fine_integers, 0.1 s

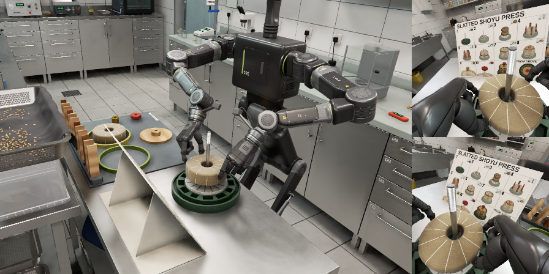R 519 174 114, -2 41 -91, 100 5 0, 37, tips 9 13 124, 12 86 125, 6 45 63, -10 43 56, -22 42 51. L 489 303 115, 16 -38 -91, -92 -39 0, 34, tips 10 -15 124, 13 -83 125, 6 -45 63, -10 -43 56, -22 -41 51. Base. Camera 1183 1021 741, -57 -69 -45, -78 62 5
51937,17389,11399,-19378,-20277,-4137,3710,882,1305,12416,1238,8569,12528,627,4460,6282,-1009,4298,5569,-2206,4190,5115,48928,30324,11484,23861,-15758,5180,3374,997,-1523,12361,1273,-8304,12499,619,-4489,6276,-1035,-4261,5593,-2182,-4137,5068,0,0,0

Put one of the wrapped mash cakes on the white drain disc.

51660,17953,11642,-19208,-20340,-4232,2196,1549,2072,12409,1527,7405,12496,628,4463,6274,-1020,4324,5543,-2168,4193,5129,48964,29649,11730,23707,-15847,5286,1886,1543,-2438,12295,1573,-6915,12404,621,-4496,6275,-1058,-4288,5586,-2107,-4056,5117,14,-3,-2
